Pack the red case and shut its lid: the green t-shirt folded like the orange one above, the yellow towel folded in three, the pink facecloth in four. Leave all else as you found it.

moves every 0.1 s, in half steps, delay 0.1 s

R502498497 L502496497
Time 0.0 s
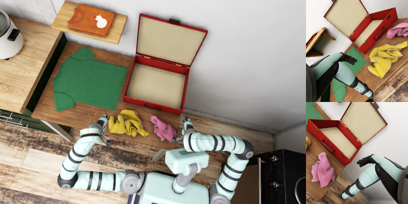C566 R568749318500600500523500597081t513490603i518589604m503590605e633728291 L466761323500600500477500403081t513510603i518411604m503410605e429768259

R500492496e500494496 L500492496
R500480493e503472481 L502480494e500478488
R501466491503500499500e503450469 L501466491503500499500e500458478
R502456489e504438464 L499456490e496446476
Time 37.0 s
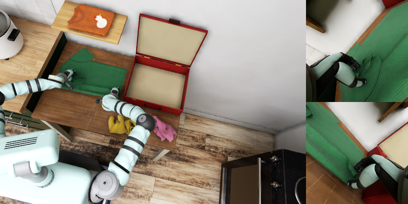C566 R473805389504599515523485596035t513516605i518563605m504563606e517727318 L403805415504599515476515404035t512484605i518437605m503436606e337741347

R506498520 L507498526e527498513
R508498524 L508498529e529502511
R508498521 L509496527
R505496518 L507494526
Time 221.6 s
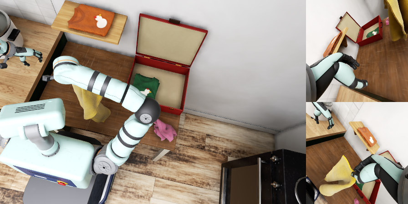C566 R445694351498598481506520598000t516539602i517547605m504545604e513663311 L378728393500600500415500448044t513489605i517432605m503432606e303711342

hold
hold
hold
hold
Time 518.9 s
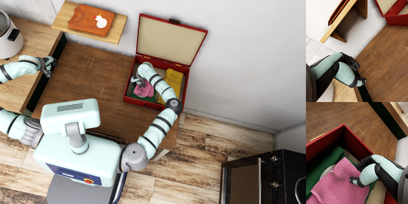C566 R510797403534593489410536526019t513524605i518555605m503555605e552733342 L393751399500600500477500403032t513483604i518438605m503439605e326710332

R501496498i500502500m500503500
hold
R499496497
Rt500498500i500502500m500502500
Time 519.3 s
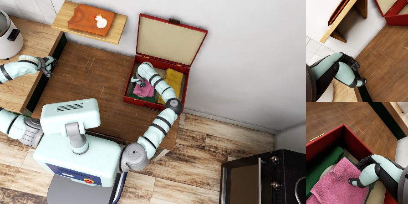C566 R510797403534593489410536526023t513521605i518557605m503558605e552733342 L393751399500600500477500403032t513483604i518438605m503439605e326710332

Rt500496500i500504500m500504500
R501496498i500504500
hold
hold
hold
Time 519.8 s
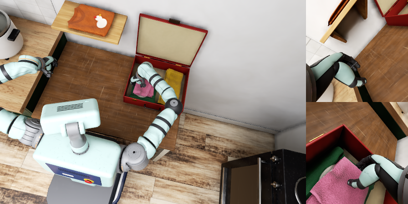C566 R510797403534593490410536526031t513518605i518561605m503562605e552733343 L393751399500600500477500403032t513483604i518438605m503439605e326710332

Rt500498500i500502500m500501500
R499496497t500495500i500504500m500504500
Rt500496500
hold
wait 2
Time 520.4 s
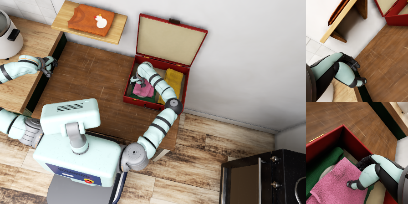C566 R509797403534593490410536526039t513514605i518565605m503565606e552733343 L393751399500600500477500403032t513483604i518438605m503439605e326710332

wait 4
R498492499502500504500
R497488498504500509500
R498488496504500509500
R500486496503500507500
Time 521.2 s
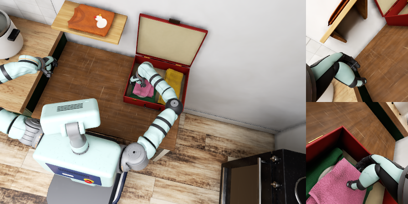C566 R509796403530595491409532527039t513514605i518565605m503566605e554733341 L393751399500600500477500403032t513483604i518438605m503439605e326710332

R502486494503500507500
R501484491501500506500
R503482488
R505480482
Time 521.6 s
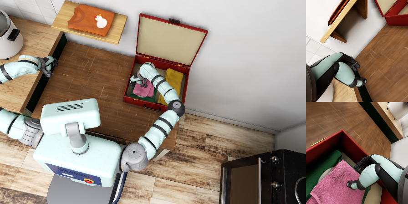C566 R509793402527596492408528527039t513514605i518565605m503566605e556732340 L393751399500600500477500403032t513483604i518438605m503439605e326710332

R507482481
R510488480
R512494481
R513500483
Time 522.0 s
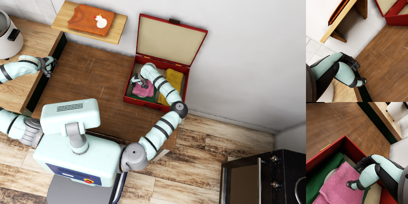C566 R510790399527596493408528527039t513514605i518565605m503566605e559730337 L393751399500600500477500403032t513483604i518438605m503439605e326710332

R515504484498500499500
R518506483
R519508486
R517508487501500498500
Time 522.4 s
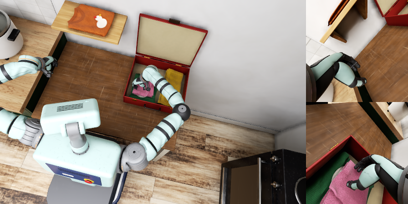C566 R513792396527596492408528527039t513514605i518565605m503566605e562731334 L393751399500600500477500403032t513483604i518438605m503439605e326710332

R516512489
R515514491
R517510492
R520504491
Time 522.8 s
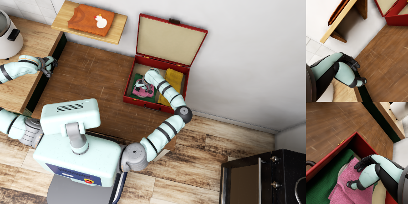C566 R517795394528596492408529527039t513514605i518565605m503566605e564732332 L393751399500600500477500403032t513483604i518438605m503439605e326710332

R521500490
R524498489
R524498489e507494493
R520498491
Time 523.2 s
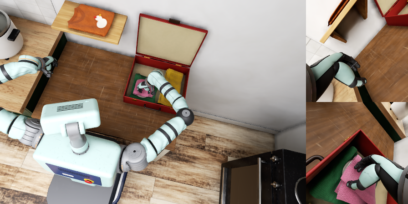C566 R522796392528596492408529527039t513514605i518565605m503566605e567732329 L393751399500600500477500403032t513483604i518438605m503439605e326710332

R515492495
R509488496
R505480496501500503500
R505472496
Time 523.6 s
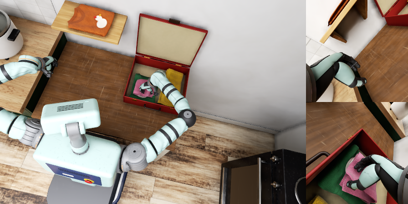C566 R525795391528596492408529527039t513514605i518565605m503566605e568731328 L393751399500600500477500403032t513483604i518438605m503439605e326710332

R505470496
R502472497501502503500
R501474498501504503500
R501476498501506503500
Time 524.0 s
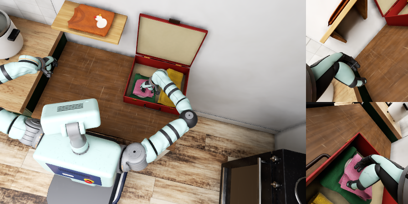C566 R525789391526596493408527528039t513514605i518565605m503566605e569729326 L393751399500600500477500403032t513483604i518438605m503439605e326710332

R501476498501506506500
R500474496501506506500
R500474496502506504500
R501476498501506503500
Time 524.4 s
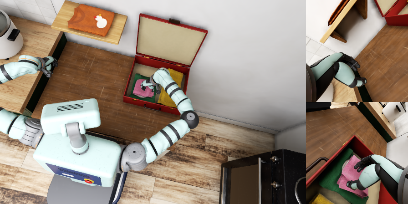C566 R525784391522597492408523533039t513514605i518565605m503566605e570726324 L393751399500600500477500403032t513483604i518438605m503439605e326710332

R499476497501506503500
R499474497502506504500
R499474497502506504500
R499478497501504503500
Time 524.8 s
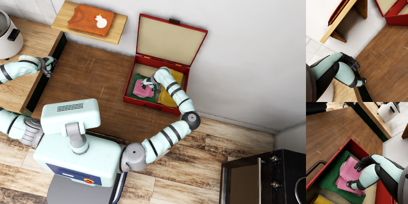C566 R525779391519598492409521537039t513514605i518565605m503566605e571724322 L393751399500600500477500403032t513483604i518438605m503439605e326710332

R498486499501502503500
R500492500
R501496498
hold
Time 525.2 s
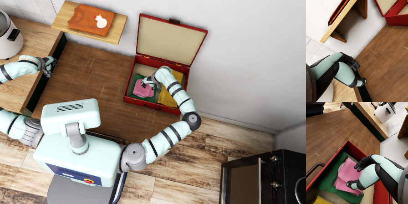C566 R525777391518598493410519539039t513514605i518565605m503566605e571723322 L393751399500600500477500403032t513483604i518438605m503439605e326710332

R499494497500502500500
R504480498504510505500
R507466497508518510500m500499500
R507460497510522511500
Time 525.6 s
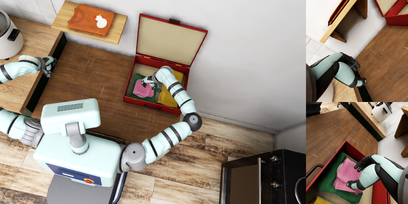C566 R525774391515599494411516544039t513514605i518565605m503566605e572723321 L393751399500600500477500403032t513483604i518438605m503439605e326710332

R508458498510522511500i500499500
R509458501510522511500
R508458503510522511500t500501500m500499500
R508458503511522512500
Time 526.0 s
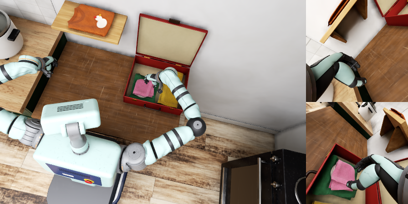C566 R527765391506600499419505559039t513514605i518565605m503565605e575720314 L393751398500600500477500403032t513483604i518438605m503439605e326710332

R508458503511522512500i500499500e508484477
R509458501509522513500e505482477
R508458503509522513500t500501500m500499500
R507460504510522511500
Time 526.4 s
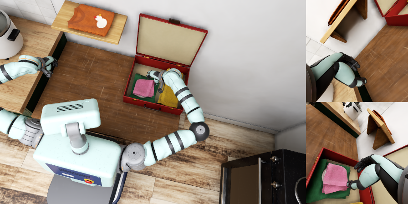C566 R529755393496600507432492573037t513514605i518564605m503564605e577716307 L393751398500600500477500403032t513483604i518438605m503439605e326710332

R508458505510520511500i500499500
R510456504510522511500
R507458504510522511500t500501500
R507458504514522509500
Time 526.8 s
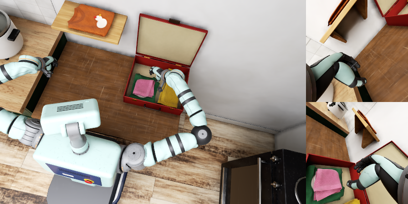C566 R530748394491598515445483582036t513515605i518563605m503563605e577714304 L393751399500600500477500403032t513483604i518438605m503439605e326710332

R508458505516522505500i500499500m500499500
R508458505515522502500
R507458507514520504500t500501500
R506456509514520504500
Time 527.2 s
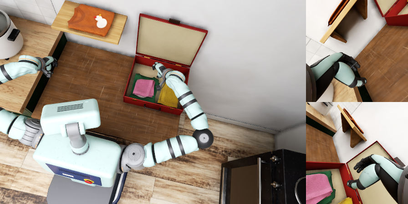C566 R532739397490596527460471587034t513515605i518562605m503562605e578711299 L393751398500600500477500403032t513483604i518438605m503439605e326710332

R508456510515522502500i500499500
R507458511517522504500
R507456511516522505500t500501500
R508456514514522504500
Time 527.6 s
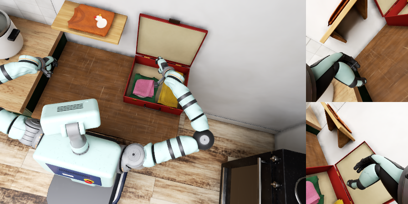C566 R534728400493591540478459588033t513516605i518561605m503562605e578709298 L393751399500600500477500403032t513483604i518438605m503439605e326710332

R508456517515522502500
R510458518515522502500m500499500
R510456518514522504500t499501500i500499500
R509454520516522505500
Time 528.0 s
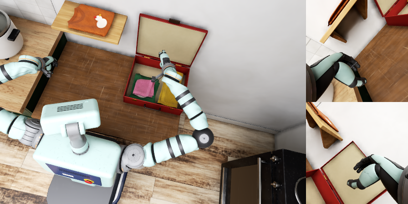C566 R536720404498587549492451587032t513517605i518561605m503562605e577708299 L393751399500600500477500403032t513483604i518438605m503439605e326710332

R509456523515522502500e489488521
R511456528513520501500t500501500m500499500
R510454533510518499500
R512452541508518498500t500505499i500497499m500498499
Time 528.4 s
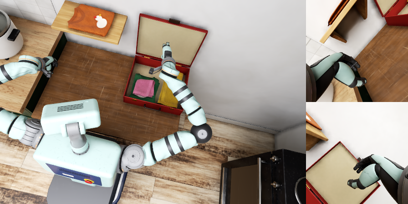C566 R539709412505581558507442581030t513518605i518560605m503561605e574705306 L393751399500600500477500403032t513483604i518438605m503439605e326710332

R513452546511518498500t500502500i500498500m500498500
R514454552511518498500t500506499i500496500
R516456550508516498500t501510498i500494499m500497499
R510472530506510499500t500499500i500501500m500499500
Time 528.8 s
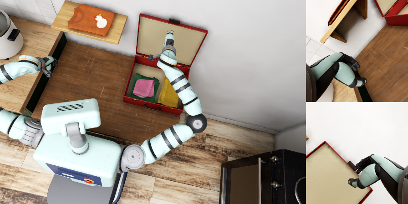C566 R542701422513578562516437576024t513522604i518557605m503559605e569703314 L393751399500600500477500403032t513483604i518438605m503439605e326710332

hold
Ri500504501m500501501
hold
hold
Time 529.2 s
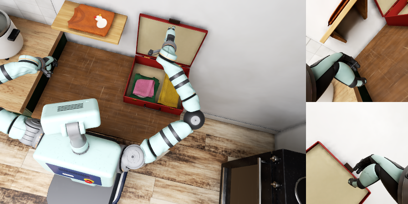C566 R542699425515577563518436574026t513520604i518559605m503559605e567703318 L393751398500600500477500403032t513483604i518438605m503439605e326709332

hold
R505500515503500499500t500499500i500501500m500501500
R511502531506500499500t500498500m500502500
R514504535508500498500
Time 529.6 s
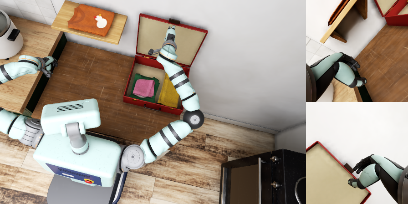C566 R543699427516576564518435574027t512520604i518559606m503559605e567703319 L393751398500600500477500403032t513483604i518438605m503439605e326710332

R512504534508500498500t500498500i500502500m500502500
R513502532508500498500
R513504532508500498500t500498500i500502500m500502500
R512504534510500499500e487512525
